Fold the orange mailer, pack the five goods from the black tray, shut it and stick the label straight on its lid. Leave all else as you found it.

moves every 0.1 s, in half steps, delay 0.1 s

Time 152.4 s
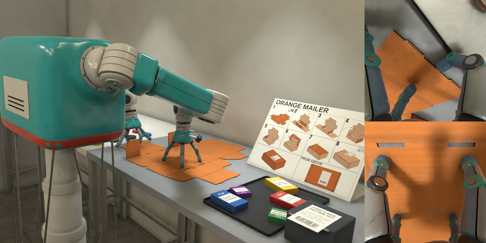C512 R504611569500600499400500498126t500427624i573500623m500573623r427500623e525543501 L448611622517597485429523567045t500530611i595500610m500471611r405500610e372535637

Rt500503501 L505498492483500486500
L503494494476500476500
L501488494472500472500
Rm500495502 L501482494470500471500t500497501
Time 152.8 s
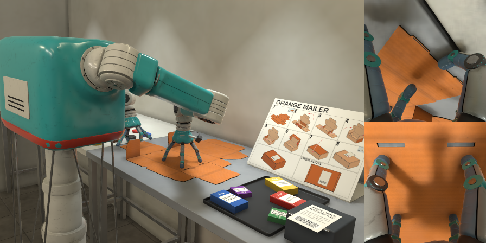C512 R504611569500600500400500498126t500427623i573500623m500573623r427500623e525543501 L449610621525594477432534564049t500533612i595500610m500471611r405500610e368535637

Rt500503501 L501480494468500471500
L503476494471500469500t500494499
L505474492472500472500t500492497
L507474493474500474500t500490496
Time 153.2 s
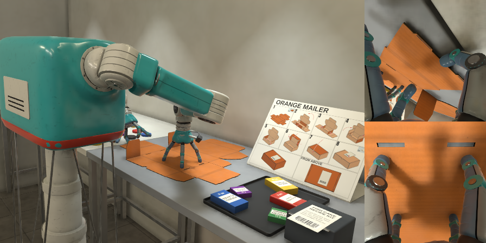C512 R504611569500600499400500498126t500427623i573500623m500573623r427500623e525543501 L448605622543581460441559555052t500537614i595500610m500471611r405500610e358540636

L509478491478500478500t500489496
Rm500495502 L511480487482500480500t500489497
Rm500495501r502500501 L515474483483500483500t500491499
Rt500502501 L520468478483500485500t500494502
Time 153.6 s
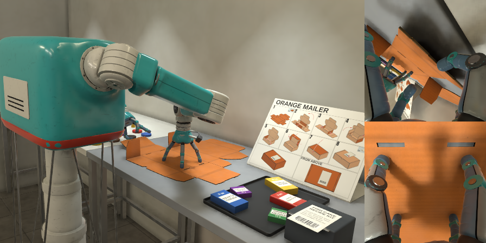C512 R504611569500600499400500498126t500427623i573500623m500573623r427500623e525543501 L448601622554568450451574546045t500529609i595500610m500471611r405500610e352544633

L526466474485500487500t500498503e504508496
L528466472489502487500t500502505
L528476472493502491500t500505506
L528480472494500495500t500506505
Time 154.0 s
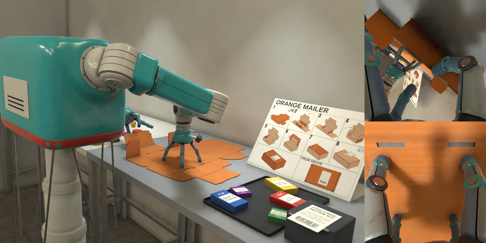C512 R504611569500600499400500498126t500427623i573500623m500573623r427500623e525543501 L452593618560557444458582539037t500521608i595500610m500471611r405500610e352545633

L531466471t500508505
Rt500502500 L522462478500500500500t500509504
L494488505505500506500t500507503
Rm500495503 L467520531513500515500
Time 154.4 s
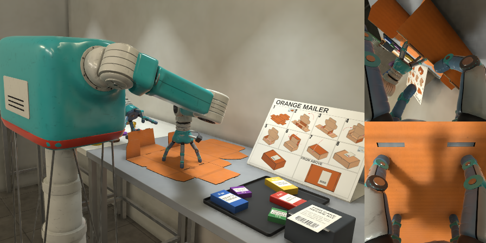C512 R504611569500600499400500498126t500427623i573500623m500573623r427500623e525543501 L457587613561556444459583538043t500527612i595500610m500471611r405500610e354544634

L456534542518500520500t500503501e487470511
Rt500502501 L463528537518500520500
L480514522511500513500t500500499
Rm500495502 L493502507t500498499
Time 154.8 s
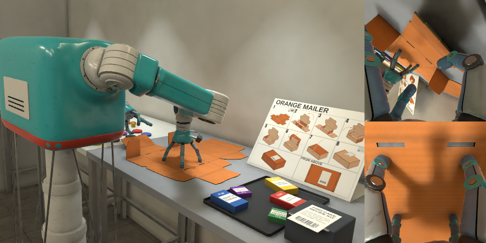C512 R504611569500600499400500498126t500427623i573500623m500573623r427500623e525543501 L449593621553569451450572547047t500532613i595500609m500471611r405500610e352538636

Lt500498499
Lt500499499
R498512496 L504488498500502500500
R498488496 L511456493502502500500
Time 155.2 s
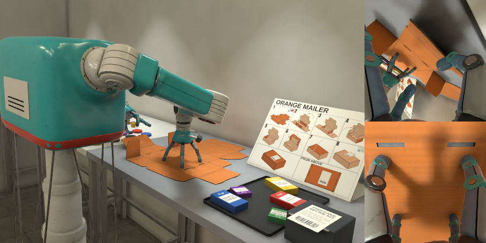C512 R504611569500600499400500498126t500427623i573500623m500573624r427500623e525543501 L448593621552571452448571548046t500530612i595500609m500471611r405500610e352537636

R500460496m500495501 L517428485506504503500
R506436495502498498500t500501501i497500501m500498500r501500501 L518430481510510505500
R509426493t500499500i505500498m500503499r499500500 L514448481514516505500
R513422493i507500497m500505498r499500499 L514472483519520508500
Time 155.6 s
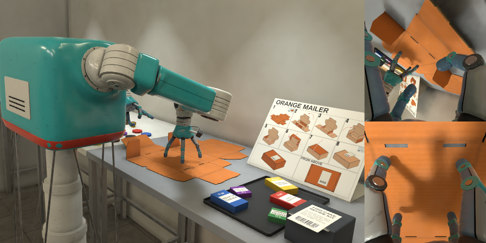C512 R504604568500600500400500497125t500429624i566500626m500568625r429500624e528540500 L451582619548574453449568553046t500530611i595500609m500471611r405500610e354531638

R517422491r499500499 L515486485523522510500
R521418490 L515492483525524510500
R521426490e517456489 L515496483525526512500e556474501
R513456493 L514496481525526512500
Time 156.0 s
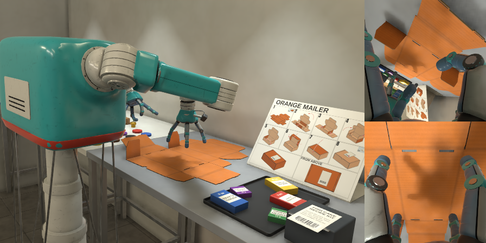C512 R508587567500600500400500497126t500428624i572500623m500572623r428500623e532531498 L454578616536584458455554570046t500530611i595500609m500471611r405500610e363526639

R502486498 L514496483527526510500
L514498483527526510500
L515496483525526512500
L514496481525526512500
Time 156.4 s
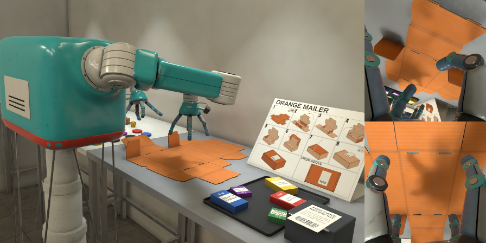C512 R510582566500600500400500497126t500428623i573500623m500572623r427500623e533528497 L457578612521593470466536587046t500530611i595500609m500471611r405500610e375521639

L514496481525526510500
L514496481525526510500
L514496481525524512500
L514496481525524512500
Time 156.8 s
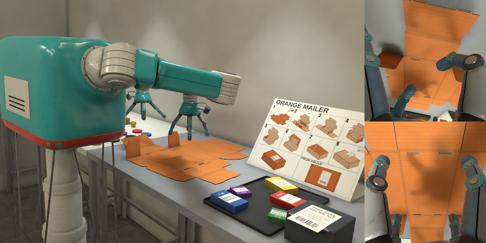C512 R510582566500600500400500497126t500428623i573500623m500572623r427500623e533528497 L460578609508599485482516597046t500530611i595500609m500471611r405500610e387518636

L511496485523522510500
L505496490514514505500
L500496496
hold
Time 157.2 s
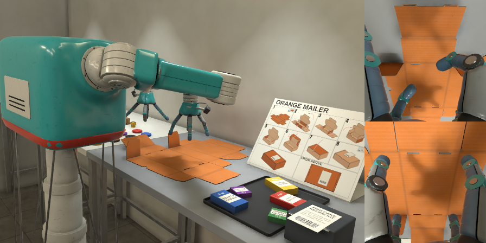C512 R510582566500600500400500497126t500428623i573500623m500572623r427500623e533528497 L462578606500600500496500600046t500530611i595500609m500471611r405500610e396515633

hold
hold
hold
L496496498
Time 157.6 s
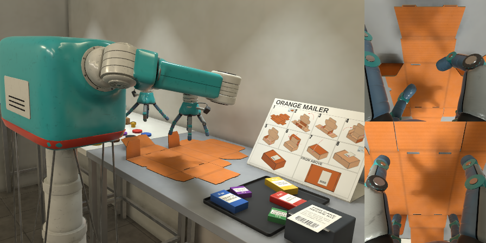C512 R510582566500600500400500497126t500428623i573500623m500572623r427500623e533528497 L462578606500600500496500600046t500530611i595500609m500471611r405500610e396515633

hold
hold
L498498498
Ri502500499r498500499
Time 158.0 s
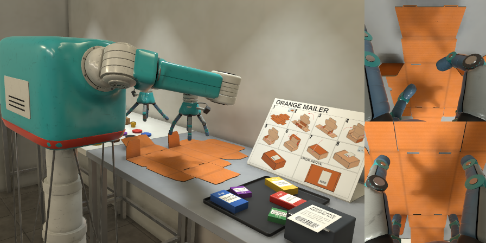C512 R510582566500600500400500497126t500428623i573500623m500572623r427500623e533528497 L462578606500600500496500600046t500530611i595500609m500471611r405500610e396515633

Ri508500496r491500496
Ri516500492r484500491
Ri516500491r481500488
Ri515500490r484500489
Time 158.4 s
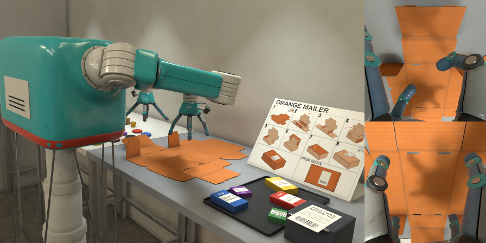C512 R510582566500600500400500497126t500428623i580500620m500572623r420500620e533528497 L462578606500600500496500600046t500530611i595500609m500471611r405500610e396515633

Ri510500492
Ri507500494r495500496
hold
hold
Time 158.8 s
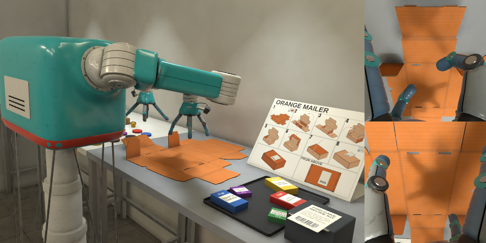C512 R510582566500600500400500497126t500428623i594500610m500572623r404500609e533528497 L462578606500600500496500600046t500530611i595500609m500471611r405500610e396515633

Lt500502502i499500500m500497502r501500500
Lt500513509i493500505m500486509r507500505
Lt500528513i485500510m500470513r515500510
Lt500536509i482500510m500462509r518500510
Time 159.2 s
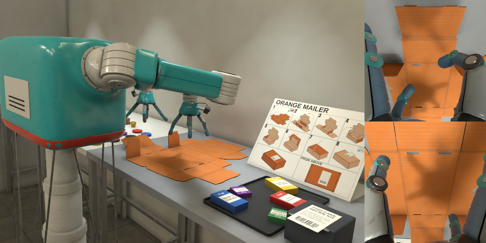C512 R510582566500600500400500497126t500428624i596500608m500572623r404500609e533528497 L462578606500600500496500600061t500537617i590500614m500463617r411500614e396515633

Li486500507m500473504r514500507
Lt500517499i493500503m500483499r507500503
Li499500500r501500500
Li502500498r498500498
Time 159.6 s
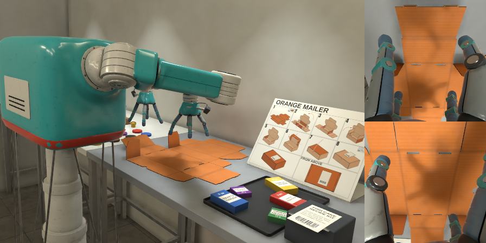C512 R510582566500600500400500497126t500428624i596500608m500572623r404500609e533528497 L462578606500600500496500600126t500571624i570500626m500429624r430500626e396515633

R500498498t500501499m500498500 Li503500497r496500497
R516500495502510502500t500510499m500489500 L511500489i504500497r496500497
R541502493503526506500t500512500m500488500 L528504474
R557504491503534510500t500511500m500489500 L539508465
R561506491503536510500t500508500m500489500 L543510464
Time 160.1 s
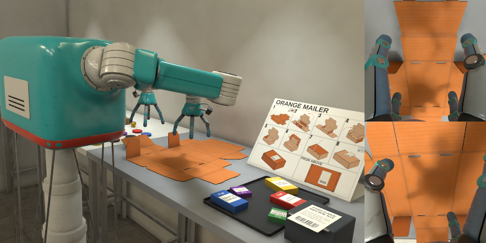C512 R514583566498600501400498506114t500436623i596500608m500563623r404500609e534528495 L465579604500600499496501600126t500573623i571500624m500427623r429500624e399515631

R559506491503536508500t500506500m500489500 L541508465
R559504491503536508500t500505500m500489500 L539508465e545502470
R559504491505536508500t500505500m500489500 L539508465
R559506491505536508500t500506500m500488497 L541510465
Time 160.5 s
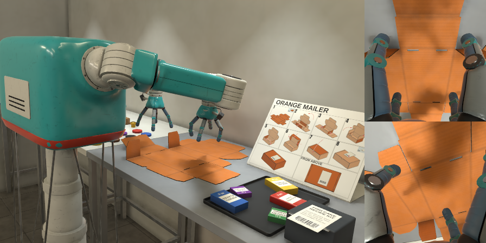C512 R527584564492600505406491532092t500445623i596500608m500551623r404500609e536530489 L474581597500600499496501600126t500573623i573500623m500427623r428500623e409517625

R557504493503534508500t500508500m500488494 L537512469
R553506493503532508500t500508500m500488490 L530514473
R547506492503530506500t500508498m500490490 L524518478
R539508493503524506500t500507496m500496495 L517524483
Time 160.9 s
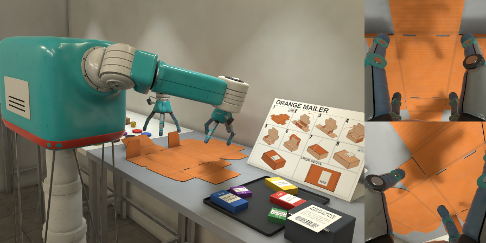C512 R539586563487599510418484555069t500453623i596500608m500536618r404500609e536531485 L482584590499600499496501600126t500573623i573500623m500427623r428500623e417520618

R528512496502518504500t500510493m500497497 L513528487
R518514500502512502500t500512490 L507532491
R508514501502508502500t500512495i499500501m500494497r501500501 L505534492
R500516500t500498501i500500501m500500499r500500499 L503534494
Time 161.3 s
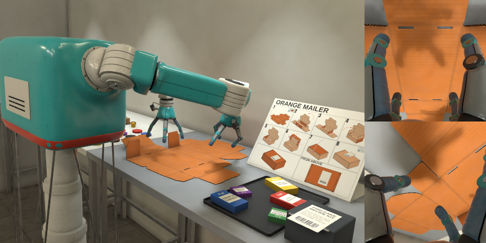C512 R546589562485598514428480566051t500466616i596500608m500530612r404500609e536533484 L486591587499600499496501600126t500573623i573500623m500427623r427500623e420524614

R496518500t500498500r500500499 L503534494
R496518502t500500496m500502501r499500499 L502534496
R496518502t500506496m500495499r499500500 L502522496
R496518500t500511495i496500503m500483492r501500502 L500508498
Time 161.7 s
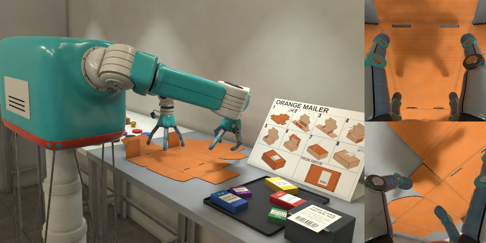C512 R546594563485598514429479567048t500468614i596500609m500530611r404500608e535535485 L487599587499600499496501600126t500573623i573500623m500427623r428500623e421529611

R496518500t500499500i500500499m500501500r501500501
R498516502t500497500i501500499
R498518502
R496518502m500505502
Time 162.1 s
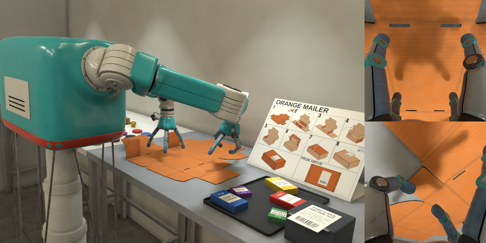C512 R546598563485598514429479567040t500472611i595500609m500525609r405500609e535537486 L487601586500600499496501600126t500573623i573500623m500427623r428500623e421529611

R494518501
R496518502
R498512500
hold
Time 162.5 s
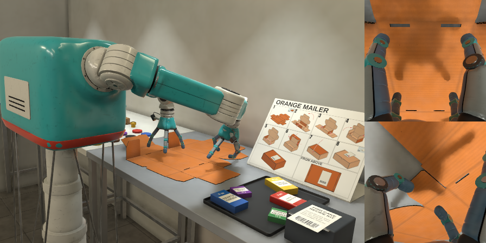C512 R545603564485598514429479567046t500470611i596500608m500530611r404500609e533540487 L487600586500600499496501600126t500573623i573500623m500427623r428500623e421529611

hold
L496520500502500498500
L494540501
L494538499
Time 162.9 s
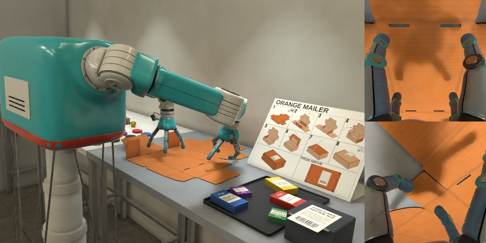C512 R545603564485598514429479567046t500470611i596500608m500530611r404500609e533540487 L487602587500600500496500600126t500573623i573500623m500427623r427500623e421530611

L498526498
L498520498
L498516500
L498510500
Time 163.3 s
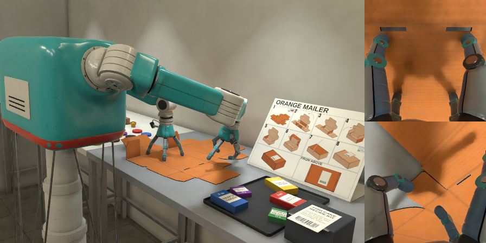C512 R545603564485598514429479567046t500470611i596500608m500530611r404500609e533540487 L486609587500600500496500600126t500573623i573500623m500427623r427500623e421534609

hold
Lm500502500
hold
R498502500 Li499500501
R498526500e495506506 L498510500m500502501
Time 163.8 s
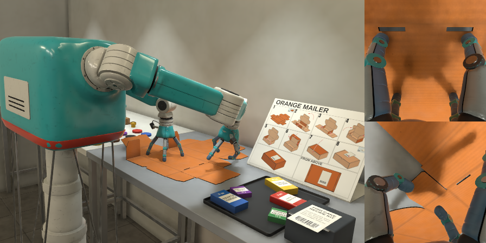C512 R545603563485598514429479567046t500470611i596500608m500530611r404500609e533540487 L486610587501600500496500600126t500573623i574500623m500426622r427500623e421535609

R498550500 L498514500i498500501
R500550502500502500500 L498516500
R500538500 L498520500m500503502
R500518500 Lt500499500i497500501
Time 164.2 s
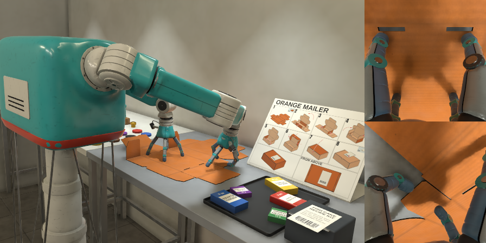C512 R545612564485598514429479567046t500470611i596500608m500530611r404500609e531543489 L486610587501600500496500600126t500573623i574500623m500426622r427500623e421535609

R500506500
Lm500504502
Li496500501
hold
R495500506504500504500t500498502
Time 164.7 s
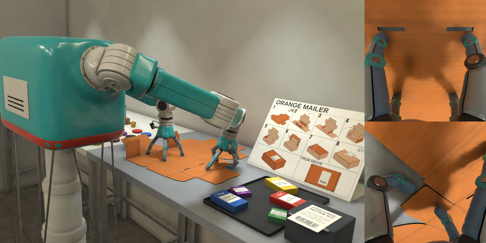C512 R545613563486598514429480568045t500471610i596500608m500530611r404500609e531544489 L486610587501600500496501600126t500573623i574500622m500426623r427500623e421535609

R491496509505500506500 Lt500498501i495500502
R487496511t500498502 Lm500505502
R489498511504500504500t500499502
R495494508511500513500 Li495500503
